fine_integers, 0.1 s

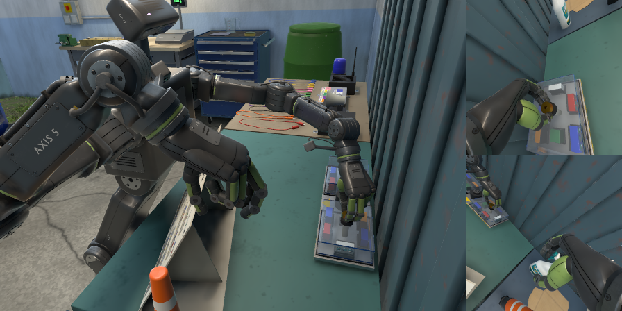R 404 -420 382, 0 0 -100, 97 26 0, 46, tips 15 16 124, 24 77 126, 6 77 125, -10 40 66, -21 39 59. L 594 -18 97, -1 0 -100, -45 89 0, 20, tips 15 -30 124, 24 -65 125, 6 -65 125, -10 -41 57, -22 -41 51. Base. Camera 543 -759 660, -30 83 -48, 95 31 -5
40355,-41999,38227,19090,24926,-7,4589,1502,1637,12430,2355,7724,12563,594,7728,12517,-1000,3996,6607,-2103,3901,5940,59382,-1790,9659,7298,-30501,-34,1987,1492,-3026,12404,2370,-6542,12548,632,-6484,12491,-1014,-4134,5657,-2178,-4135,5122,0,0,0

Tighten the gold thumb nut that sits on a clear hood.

40342,-41953,38236,19078,24916,-10,4587,1507,1563,12433,2358,7735,12563,591,7725,12515,-1011,4034,6582,-2068,3903,5959,59447,-1813,9725,2303,-31334,99,487,1411,-3838,12211,2282,-5827,12373,629,-5948,12285,-1016,-4317,5577,-2149,-4165,5071,3,13,2
